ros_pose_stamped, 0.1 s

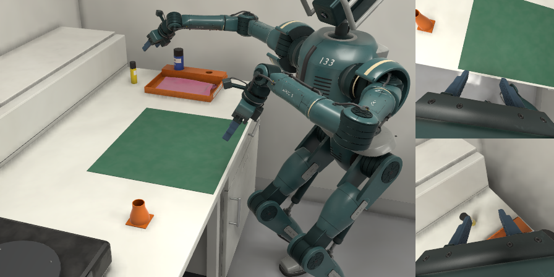R 382 -788 164, 26 -69 -67, -93 -36 1, 61. L 431 40 167, 34 -32 -88, -69 -73 0, 70. Base. Camera 1016 1086 824, -38 -78 -50, -90 44 1
right_pose: {position: {x: 0.3824, y: -0.7876, z: 0.1637}, orientation: {x: 0.756, y: -0.515, z: 0.332, w: 0.230}}
right_gripper: {position: 0.0606}
left_pose: {position: {x: 0.4311, y: 0.0402, z: 0.1666}, orientation: {x: 0.902, y: -0.360, z: 0.224, w: 0.087}}
left_gripper: {position: 0.0697}
base: {forward: 0.0000, left: 0.0000, turn_left: 0.000}

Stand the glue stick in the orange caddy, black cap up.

right_pose: {position: {x: 0.4339, y: -0.8002, z: 0.1499}, orientation: {x: 0.773, y: -0.493, z: 0.334, w: 0.217}}
left_pose: {position: {x: 0.4312, y: 0.0402, z: 0.1666}, orientation: {x: 0.902, y: -0.360, z: 0.223, w: 0.087}}
base: {forward: 0.0000, left: 0.0001, turn_left: 0.000}
